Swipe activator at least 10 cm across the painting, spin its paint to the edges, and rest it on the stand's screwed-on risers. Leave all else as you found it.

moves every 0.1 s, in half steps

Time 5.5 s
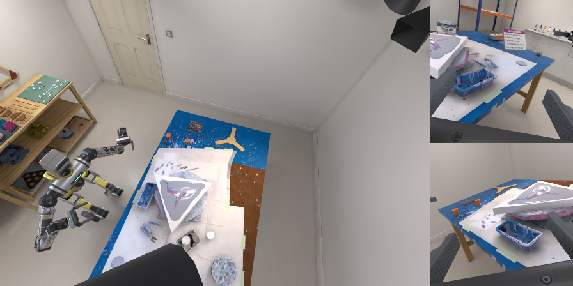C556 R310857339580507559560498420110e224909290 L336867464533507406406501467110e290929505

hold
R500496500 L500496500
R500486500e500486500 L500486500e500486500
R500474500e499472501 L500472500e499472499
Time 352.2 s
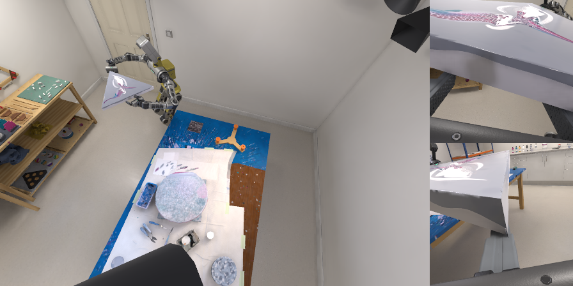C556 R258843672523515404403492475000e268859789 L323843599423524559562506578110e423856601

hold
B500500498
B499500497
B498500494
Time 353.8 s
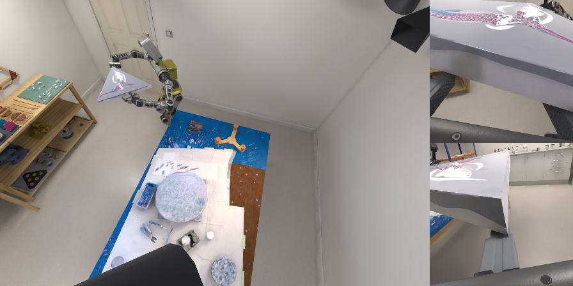C556 R258842692510515402401492488000e284859806 L312843611432524569572506569110e412856599

B496500488
B497500490
B498500493
B499500495
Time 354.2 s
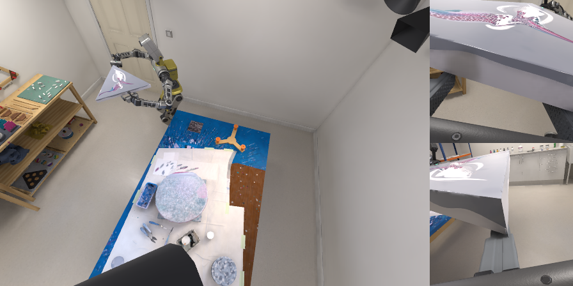C556 R258842697507515401401492492000e287859810 L310843614434524571574506567110e409856599

hold
B499500499
B499500498
B498500495
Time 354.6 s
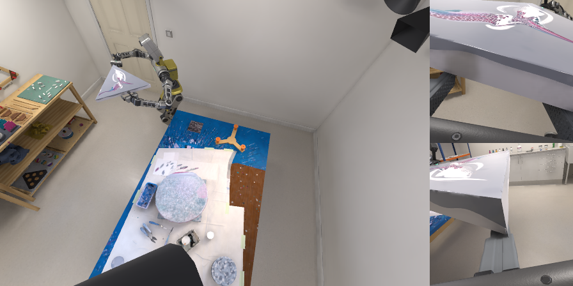C556 R258842698506515401401492492000e288859811 L309843615434524571574506566110e408856599

B498500492
B497500490
B496500488
B495500487
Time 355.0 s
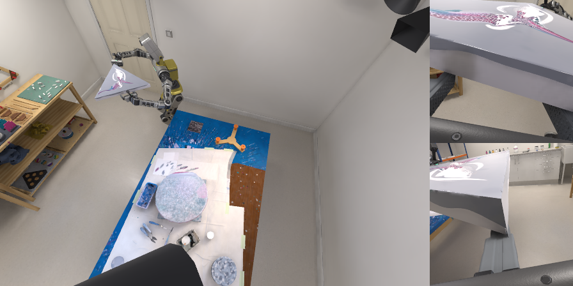C556 R258842702504515401400492495000e292859814 L307843617436524573576506564110e406856599

B495500486
B495500485
B495500483
B495500483
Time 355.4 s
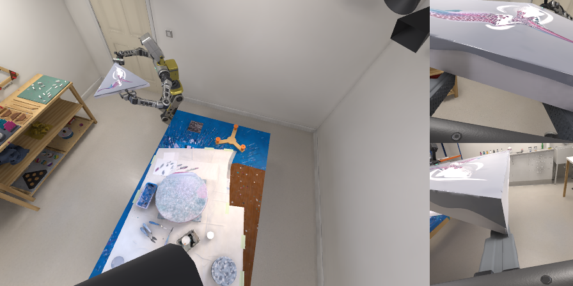C556 R259842709499515401400492500000e298859820 L304843622440524576579506561110e402856599

B495500484
B495500484
B495500485
B495500486
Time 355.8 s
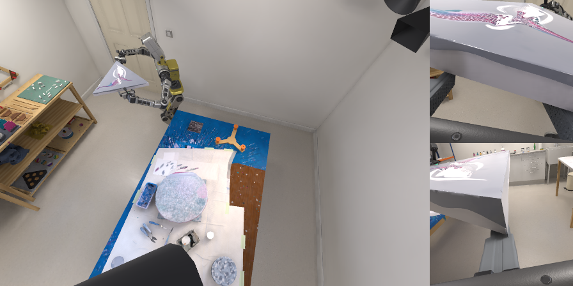C556 R260842716494515401400492505000e305859825 L301843627444524579582506557110e397856600

B496500487
B497500489
B497500492
B498500494
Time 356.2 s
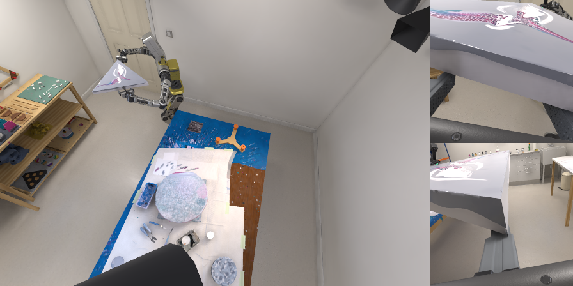C556 R262843721491515402401492508000e310859828 L299843631446524581584506554110e395856600

B499500496
hold
B499500498
B499500496
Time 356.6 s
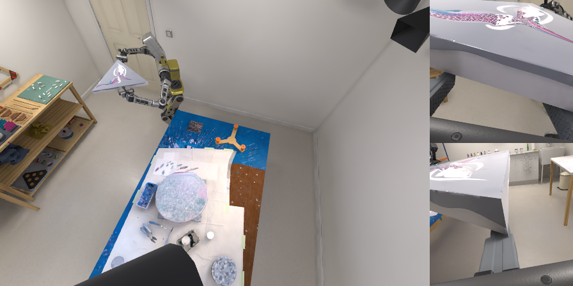C556 R262843723490515402401492509000e311859829 L298843632447524582585506553110e394856600

B498500494
B497500492
B496501490
B496501488
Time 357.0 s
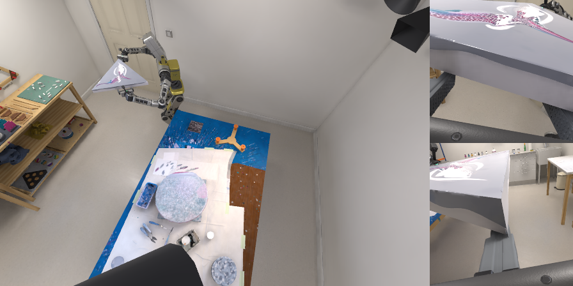C556 R263842726487515402401492511000e314859831 L297843634449524583586506551110e392856600

B496500486
B495500485
B495500484
B495500483
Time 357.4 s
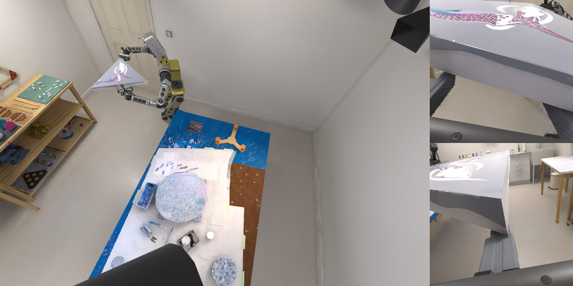C556 R265842732483515403402492516000e321859835 L295843639453524585588506547110e388856601

B495500483
B494500484
B495500485
B495500485
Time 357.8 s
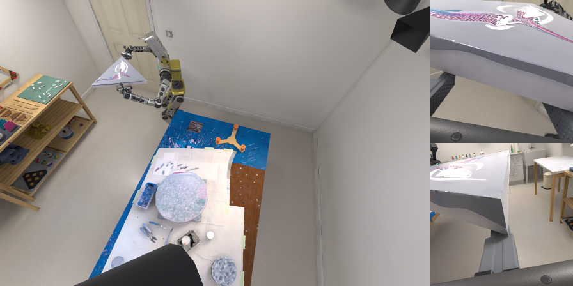C556 R268842739478515404403492521000e329859839 L293843645457524587590506543110e384856602

B496500486
B496500488
B497500491
B498500493
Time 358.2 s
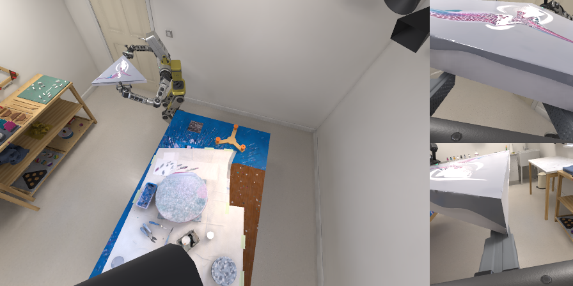C556 R270842745475515404403492524000e335859842 L292843649461524589592506539110e381856603

B498500495
hold
B500500499
B500500498
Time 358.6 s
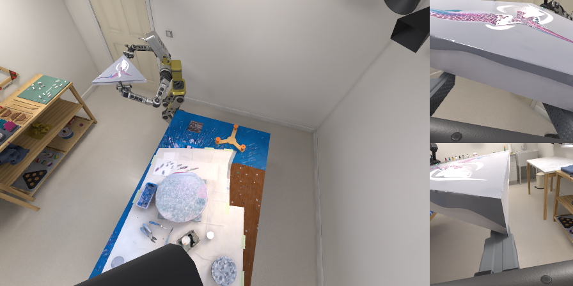C556 R270842746474515405404492525000e336859843 L291843650461524589592506538110e380856603

B499500495
B497500492
B496500490
B496500489
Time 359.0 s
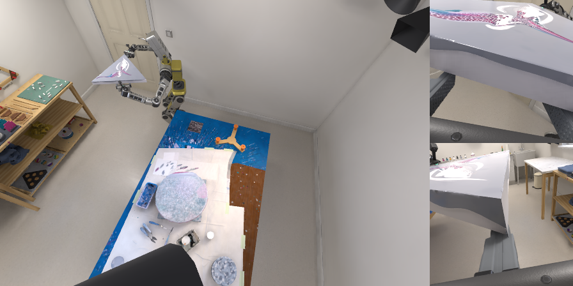C556 R271842749472515405404492527000e339859844 L290843653463524590593506536110e378856604

B496500487
B496500486
B495500485
B495500484
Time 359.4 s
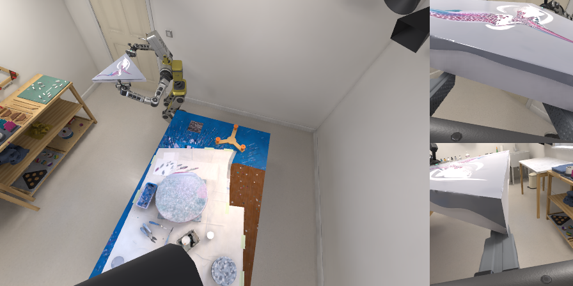C556 R274842754468515407405492531000e346859847 L289843658467524591594506532110e375856605

B495500483
B495500483
B494500484
B495500485
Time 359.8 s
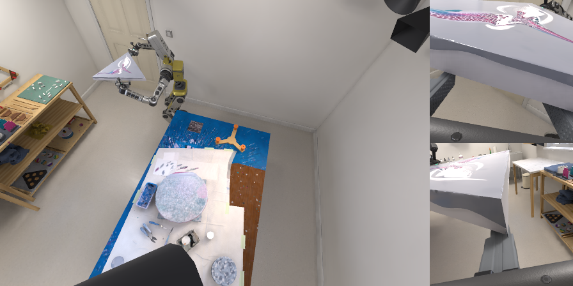C556 R278842761463515408407492536000e355859850 L288843664472524593596506527110e370856607

B495500486
B496500487
B496500489
B497500491
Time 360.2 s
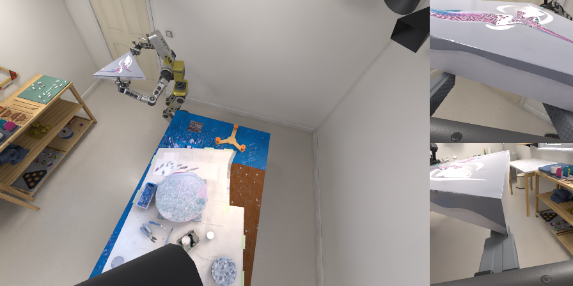C556 R281842766459515410409492540000e361859852 L287843668476524594597506523110e367856608

B498500493
B499500495
hold
B500500499
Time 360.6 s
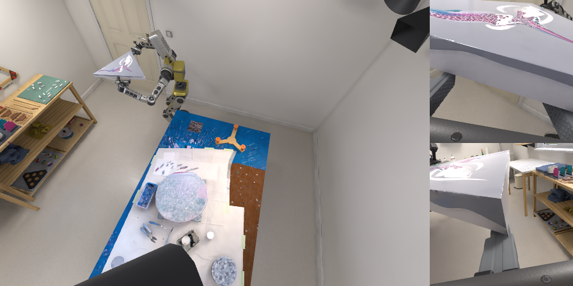C556 R282842768458515411409492541000e364859852 L287843670477524594597506522110e366856609

B499500498
B498500495
B497500492
B497500489
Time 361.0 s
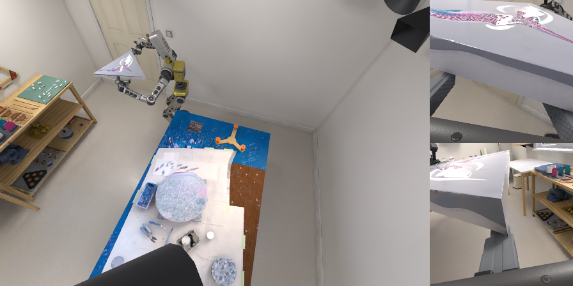C556 R284842770457515411410492543000e366859853 L287843672478524595598506521110e365856610

B496500488
B495500487
B495500485
B495501484
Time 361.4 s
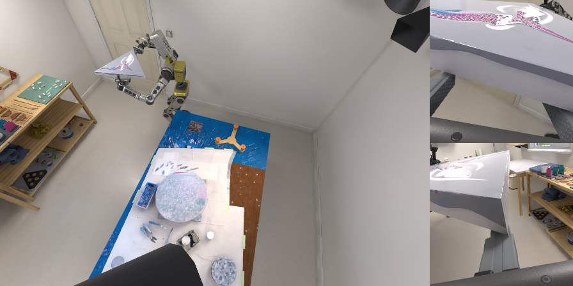C556 R287842775453515413412492546000e373859854 L286843677482524596598506517110e362856611

B495501483
B495500483
B495500484
B495500485
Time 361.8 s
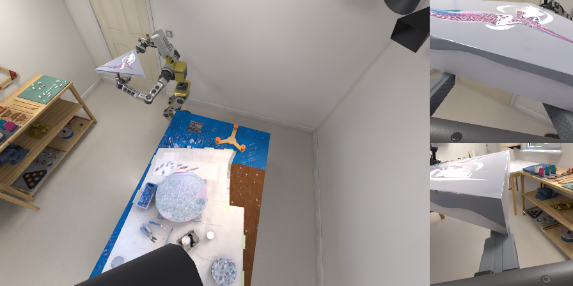C556 R292842781449515416414492551000e382859856 L286843683487524596599506511110e358856613

B495500485
B495500486
B496500488
B497500490
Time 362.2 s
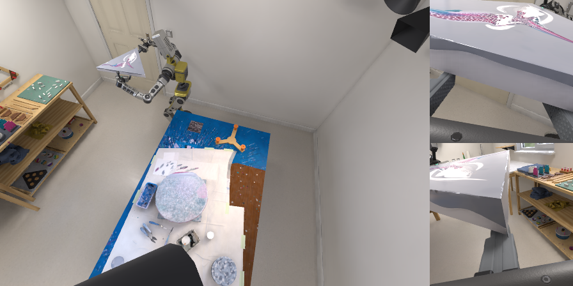C556 R296842785445515418417492554000e389859856 L286843688491524597600506507110e355856616

B498500492
B498500495
B499500497
B499500498
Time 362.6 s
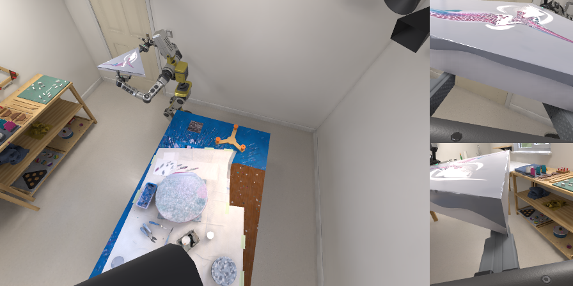C556 R298842787444515419418492556000e392859857 L286843690493524597600506505110e354856616

B498500494
B496500487
B494500480
B493500478
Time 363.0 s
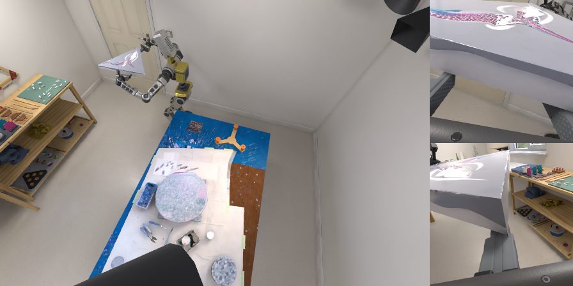C556 R301842791441515421420492559000e398859857 L286843694497524597600506502110e351856618

R501498501 B493500479
B494500483
B496500489
hold
